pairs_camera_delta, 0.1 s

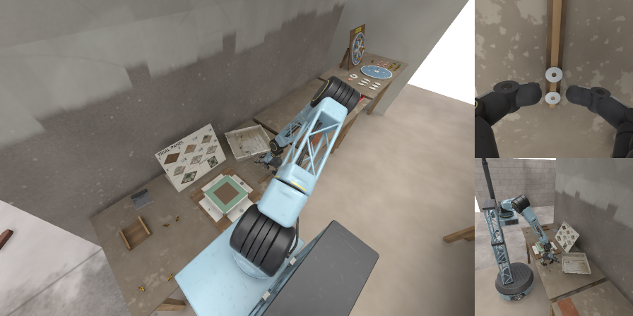R 232 87 1273, -3 61 79, -68 -59 43, 27, tips 0 -26 158, 30 122 159, 0 24 161, -30 124 157. Base. Head -43 50. Camera 1082, 0 -64 -77

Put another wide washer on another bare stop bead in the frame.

position x=-3 y=+14 z=+15 rotation rx=+0.0 ry=+0.0 rz=-0.1 thumb thumb_x=+0 thumb_y=+0 thumb_z=+0 index index_x=+0 index_y=+4 index_z=-4 middle middle_x=+0 middle_y=+0 middle_z=+0 ring ring_x=+0 ring_y=+0 ring_z=+1 | base forward=+0 left=+0 turn_left=+0.0
